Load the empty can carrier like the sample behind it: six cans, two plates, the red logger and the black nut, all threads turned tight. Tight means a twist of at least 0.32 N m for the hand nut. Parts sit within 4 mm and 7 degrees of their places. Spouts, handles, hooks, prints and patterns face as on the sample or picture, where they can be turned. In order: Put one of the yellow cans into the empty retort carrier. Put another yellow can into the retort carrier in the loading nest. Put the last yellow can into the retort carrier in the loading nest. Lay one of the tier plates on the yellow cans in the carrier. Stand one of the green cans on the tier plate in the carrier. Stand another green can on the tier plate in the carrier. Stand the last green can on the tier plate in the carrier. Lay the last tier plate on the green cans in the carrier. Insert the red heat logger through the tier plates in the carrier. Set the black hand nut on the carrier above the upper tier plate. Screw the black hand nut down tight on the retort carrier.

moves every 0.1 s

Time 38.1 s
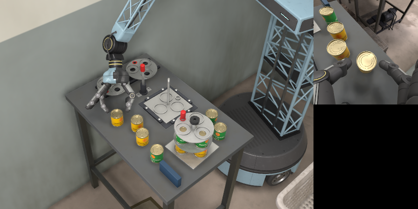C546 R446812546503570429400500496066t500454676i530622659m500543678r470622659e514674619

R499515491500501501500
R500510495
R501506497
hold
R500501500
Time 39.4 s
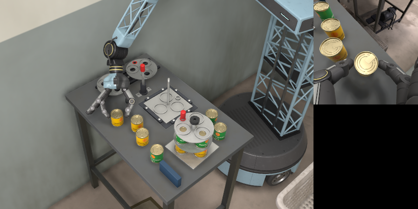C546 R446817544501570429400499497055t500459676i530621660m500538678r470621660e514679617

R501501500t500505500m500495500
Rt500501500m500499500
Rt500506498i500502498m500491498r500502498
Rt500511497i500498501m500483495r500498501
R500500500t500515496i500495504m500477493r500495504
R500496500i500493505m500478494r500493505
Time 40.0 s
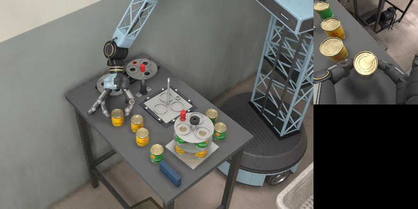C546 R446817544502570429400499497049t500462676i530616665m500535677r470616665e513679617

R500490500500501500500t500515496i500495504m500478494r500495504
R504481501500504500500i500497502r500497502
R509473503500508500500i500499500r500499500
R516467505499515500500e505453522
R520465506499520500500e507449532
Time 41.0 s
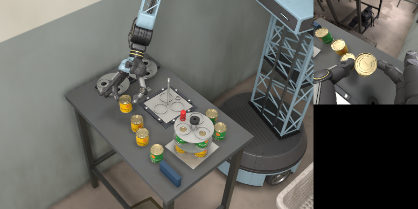C546 R457796548474570433407500535049t500463675i530603674m500534677r470603674e518650637

R513488501500510500500e512476479
R513489502500511500500e516473466
R513485504500513500500e522469457
R515483505500515500500e525469456
R516482504501517500500e526471459
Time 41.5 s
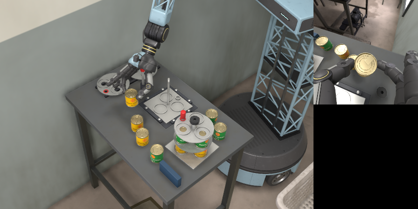C546 R465789549460569440417500555049t500463675i530603674m500534677r470603674e527635620

R517482504501518500500e528472460
R519481505500519500500e533473457
R521480505500520500500e537474455
R522480505501521500500e540476455
R522483505501522500500e541480455
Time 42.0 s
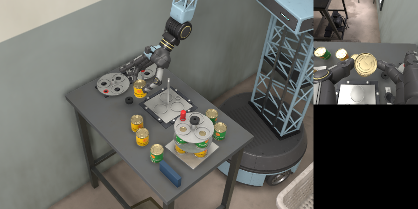C546 R475779553442569457441500580049t500463675i530602674m500534677r470602674e545621599

R522485505501523500500e542484456
R522487505501523501500e542487457
R522490505501522501500
R521493505500522500500
R520496504500522500500
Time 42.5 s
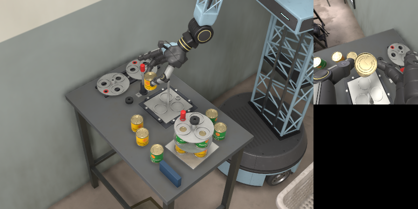C546 R486773556430570483477500597049t500463675i530602674m500534677r470602674e565614579

R520500503501522500500
R520506503501521501500
R517517502500517501500
R512530502500513500500e509529467
R505541502501508500500
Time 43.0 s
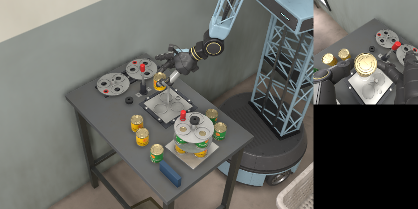C546 R495779559428570507510500599049t500463675i530602674m500534677r470602674e578621562

R502548500
R501550500
R500548501
R500541500
R501533500
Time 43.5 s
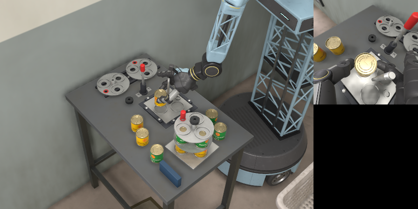C546 R496804559428569510513499599049t500463675i530602674m500534677r470602674e569643552

R501522500e495520493
R500512500
R500504499
hold
R500500501
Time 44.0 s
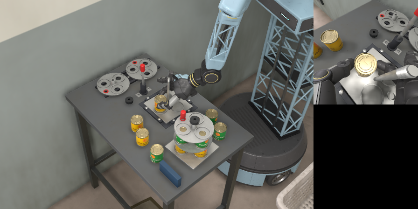C546 R496811559428569509512499599049t500463675i530602674m500534677r470602674e567650550

hold
hold
R501500500
R501502500500499500500
R500503500500498500500
R500502500500497500500
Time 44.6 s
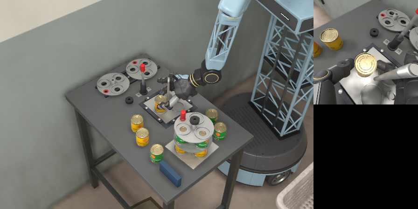C546 R496812559428569508511499599049t500463675i530602674m500534677r470602674e566650550

R500502500
R500502500
R500503499
R500503500
R500499500
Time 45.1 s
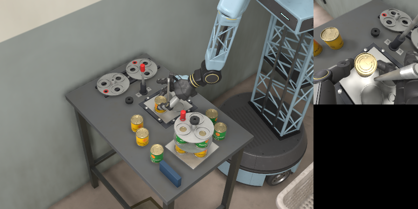C546 R496812559428569507509499600049t500463675i530602674m500535677r470602674e566651550

hold
R500500500
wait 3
Rt500511498i500504497m500483496r500504497
R500499500t500504499i500502499m500494499r500502499
Rt500499500i500501500m500501500r500501500
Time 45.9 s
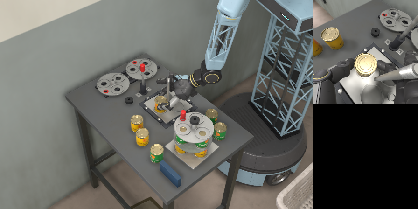C546 R496812559428569507509499600050t500462675i530602674m500535678r470602674e566651550

R500498500
R500494501t500499500
R500489500t500499500m500500499
R499479499500499500500t500497500i500504498m500503500r500504498
R498470498500496500500t500494500i500510494m500506500r500510494
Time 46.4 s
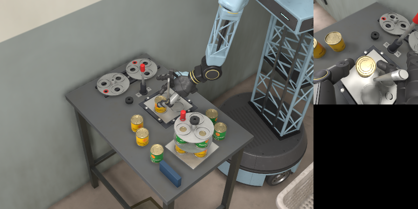C546 R495805558428569506508499600055t500460675i530605672m500538677r470605672e567646552

R497463497499492500500i500515490r500515490
R495463494499487499500i500511492r500511492
R492471490500481499500i500508494r500508494
R490481488500476499500i500505495m500501501r500505495
R489491487500474499500i500505496r500505496
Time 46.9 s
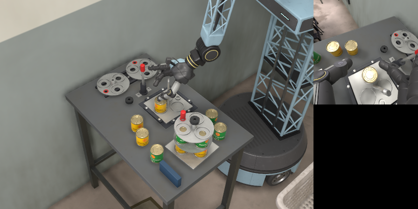C546 R492791553431570484476499597064t500455675i530617663m500543678r470617663e563630566

R488497486500474498500i500505496r500505496e470494535
R488501486499473498500e468499536
R489504485499473498500i500505496r500505496e465503539
R489506486500473498500i500504496r500504496
R488507486500474499500
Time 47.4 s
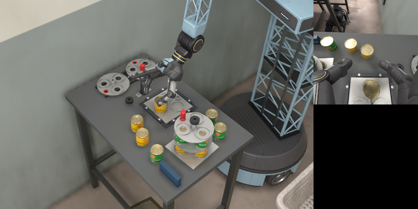C546 R486792545447572455434499575065t500455675i530623659m500543678r470623659e548629583

R489508487500475499500
R490508487499476498500
R490507489500478498500
R491507491500481499500e475516536
R492506490500482499500e478516533
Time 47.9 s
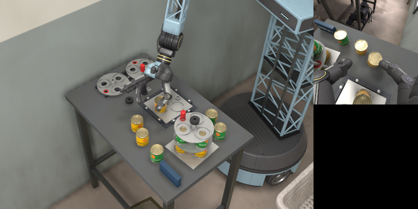C546 R482795538469573439410499544065t500455675i530624657m500543678r470624657e533635603

R493507490500483498500e476519539
R492506491500484499500e476521543
R492506493500485500500e480521534
R492505492500486500500e488517514
R494505491500487499500e496513493
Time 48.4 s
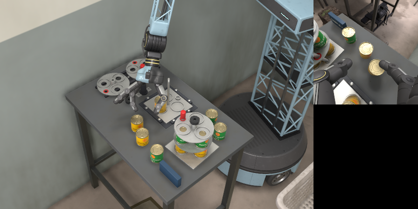C546 R478798533488574434402499517065t500455675i530624657m500543678r470624657e523644618

R494506492500487499500e501511479
R494507491501484500500e503513471
R491509488501480500500
R489510485501477500500
R489511485501476500500
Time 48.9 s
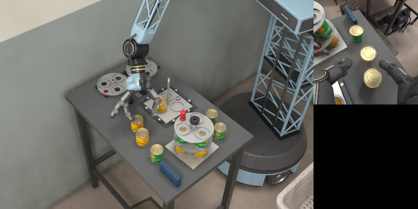C546 R474803527512575435402500482065t500455675i530624657m500543678r470624657e524654604

R489511485501476501500
R491510488501480501500
R494507491501486501500
R497503495500493500500
R498500499500498500500
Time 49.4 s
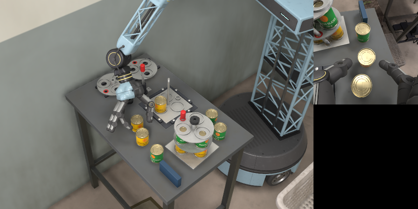C546 R471806522529576442410500456065t500455675i530624657m500543678r470624657e524669593

hold
hold
R501500499
R501503497m500501500
R503507494500500501500
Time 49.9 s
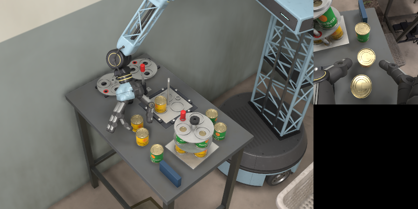C546 R471807521528576442410500456065t500455675i530624657m500543678r470624657e524670593

R505512490
R506515487500500501500e500512494
R505517488e499514496
R504515492
R502510496
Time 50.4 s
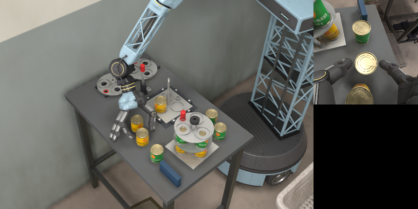C546 R474815516528577442410499456065t500455675i530624657m500544678r470624657e524676590

R501506498
R501503500
hold
hold
hold
R499500500t500501501m500498500
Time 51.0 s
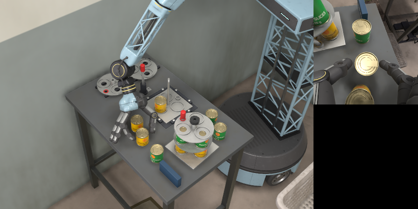C546 R474816516527577442410499456065t500455675i530624657m500544678r470624657e524677590

R499501501t500505501m500495500
hold
R500501501t500505500m500495500
R500501500t500506500m500494500
R500501500t500506500
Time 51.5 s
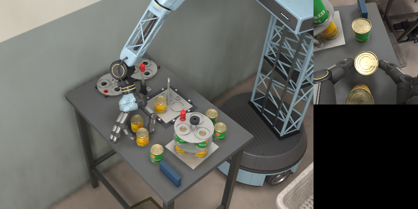C546 R474817516527577442410499456054t500460676i530624657m500538678r470624657e524678590

Rt500506500m500494500
Rt500503499i500499501m500494499r500499501
Rt500508497i500495505m500485496r500495505
Rt500514496i500493506m500477493r500493506
Rt500515496i500493506m500477493r500493506
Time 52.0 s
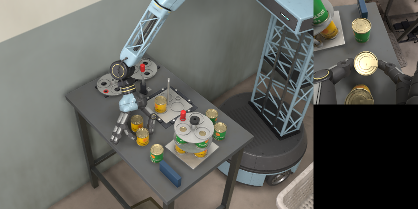C546 R474817516527577442410499456049t500463676i530620661m500535678r470620661e524678590

R500495500t500516496i500492506m500477493r500492506
R500489500i500492506m500477494r500492506
R500478500i500492506r500492506
R501468501i500492505r500492505
R499457504i500492505r500492505e506464505
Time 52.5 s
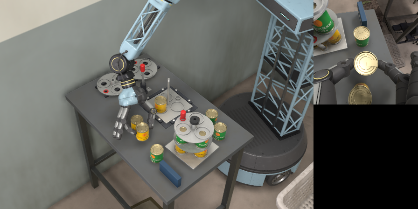C546 R474806516527577442410499456049t500463676i530608670m500535678r470608670e525670590

R497454510e506461511
R494456520500500500500i500493504r500493504
R492462530500501500500
R492468540500504500500
R493472546500506499500i500496502r500497502e502467529
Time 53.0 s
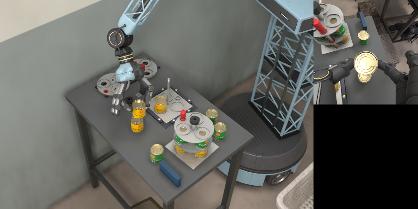C546 R470786531524577441408498461049t500463676i530600674m500535678r470600674e528650598

R497474550500509499500e503465532
R502474550500513499500e508460533
R510475548500518500500i500498501r500500499e514454534
R517475546500522500500e519451535
R523477542500525500500
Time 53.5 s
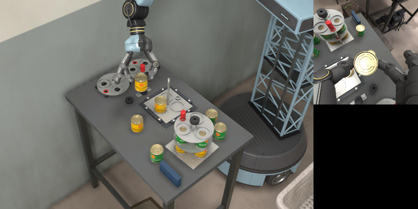C546 R474772557503576436400498492049t500463676i530597676m500535678r470599675e533627617

R526480537500527499500i500499500r500496501
R525486528500524499500
R522490520500520500500e516475526
R519493515500517500500i500498500e514481522
R519493514500516499500
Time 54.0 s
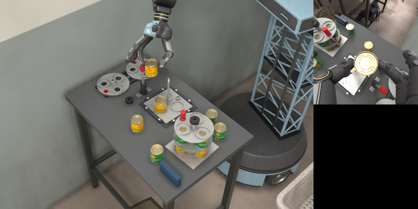C546 R486766570478576439405498532049t500463676i530595676m500535678r470595676e544609631

R519494512500516499500e518483491
R520496509500517500500e520484474
R519498509500517500500e520487470
R518498510500517500500
R519504510500518500500
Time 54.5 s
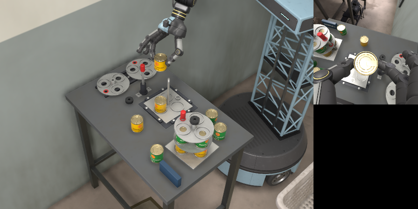C546 R496764576460576448420499560049t500463676i530594676m500535678r470595676e554602622

R521512509500519500500
R518525507501516500500
R511538505501511500500
R504548504501506500500
R501553502
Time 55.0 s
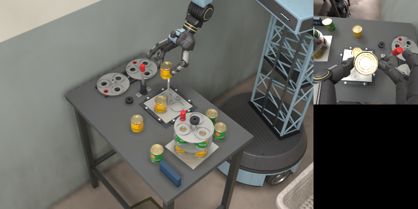C546 R502783579451576458434499575049t500463676i530594676m500535678r470595676e549612605

R500553500
R500551500
R500546500
R501538500
R501528500
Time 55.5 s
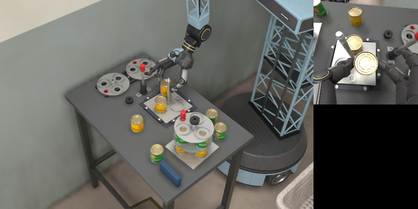C546 R502807579451576458434499575049t500463676i530594676m500535678r470595676e533638598

R500516501
R500507501
R500502501
hold
hold
R500500500
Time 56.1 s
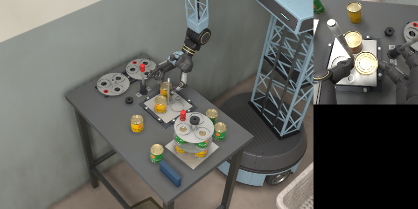C546 R502810579451576458434498575049t500463676i530594676m500535678r470595676e531643598

R501501499
R501502499
R500503499
R500503499
R500504499
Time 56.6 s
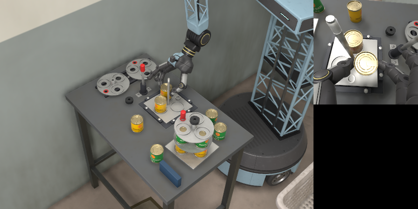C546 R502812579451576458434498575049t500463676i530594676m500535678r470595676e531644597

R500505500e500507494
R500505501e500508494
R501505500500500501500e498507498
R501505500e497507500
R500504500e498505499
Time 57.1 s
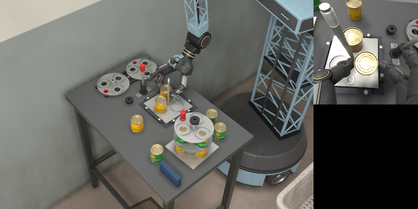C546 R502814579450576458434498575049t500463676i530594676m500535678r470595676e530648595

R500499500
hold
R500500500
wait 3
Rt500511498m500482496
R500499500t500504499m500494499
Rt500499500m500501500
R500498500
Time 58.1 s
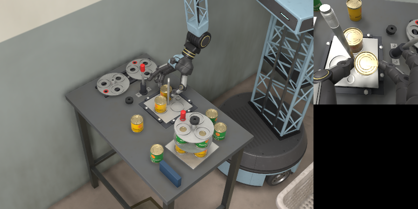C546 R502814579450576458434498575051t500462676i530594676m500537678r470595676e530647595

R500494500t500499500
R500488500t500499500m500500499
R501476500t500497500i500504498m500502500r500504498
R500465500t500493500i500512494m500506500r500512494
R500454500i500516491r500520489e522453512
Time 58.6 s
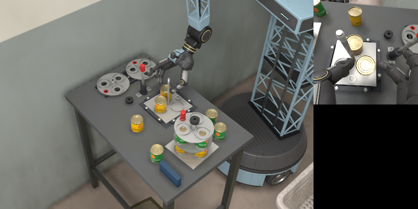C546 R502804578450576458434498575057t500459676i530598674m500539678r470598674e534637598

R500448500i500521488m500504500r500517490e529447514
R500447497t500498500i500515491r500514491e532447516
R500451491500499499500i500511492r500511492e532453515
R499462480499496499500i500507494r500509493e528465509
R498475468500493499500i500506495r500506495e520478502
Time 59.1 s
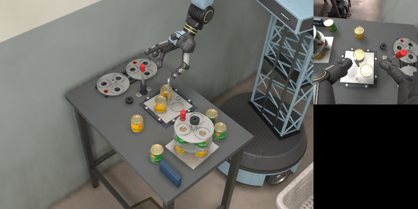C546 R502779574451576457433499574065t500455676i530620661m500543678r470621660e550612605

R494489458500490500500e509493497
R489500453500489500500e497506494
R482513455500488499500r500501499e484518496
R475521460499488499500e475527500
R468528468499488499500
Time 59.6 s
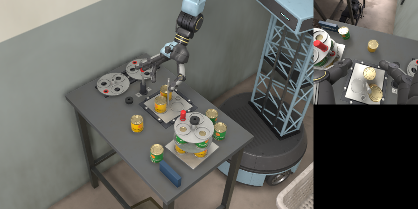C546 R495781551461577449419499559065t500455676i530624657m500543678r470624657e547616603

R463532475499489499500
R460534483500490500500
R461536489500492500500
R469535493499494500500e469544517
R477533497499496500500e476539511
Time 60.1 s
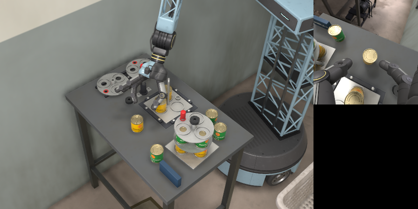C546 R476799541472577443410500545065t500455676i530624657m500543678r470625657e528639611

R487526499499498500500e485528505
R495517501e492517500
R500508501e497507498
Re500502498
R500500500500500500500
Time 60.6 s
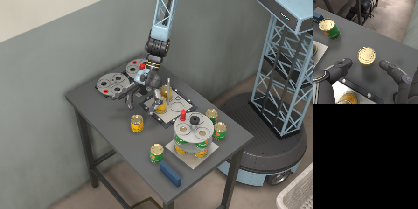C546 R473807541473577442410500543065t500455676i530624657m500543678r470625657e523647613

hold
hold
R499503497t500499500
R497507494
R494512490
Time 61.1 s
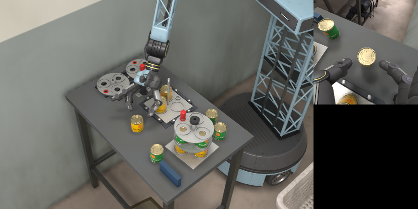C546 R472808540473577442410500543065t500455676i530624657m500543678r470625657e523649612

R493515488500499501500
R494515489
R495514492
R497510495
R499506498
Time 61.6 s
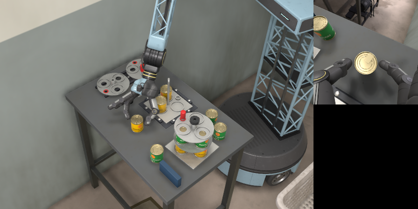C546 R469815535473577442409500542065t500455676i530624657m500543678r470625657e521657609

hold
hold
R500500500
Re503498493
hold
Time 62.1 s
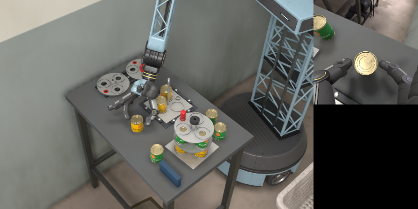C546 R469816535473577442409500542065t500455676i530624657m500543678r470625657e521658608

hold
Rt500502500m500498500
R500501501t500505500m500495500
hold
R501502500t500505500m500495500
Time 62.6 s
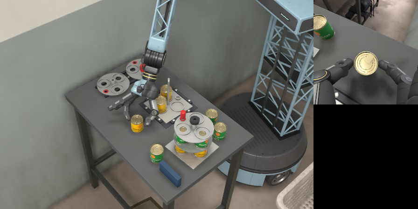C546 R469816535473577442409499542058t500458676i530624657m500539678r470625657e521658607

Rt500505500m500495500
R500501500t500505500m500495500
Rt500505500m500495500
Rt500502500m500495499r500499501
Rt500507499i500497503m500487497r500494505
Rt500513497i500493506m500479494r500493506
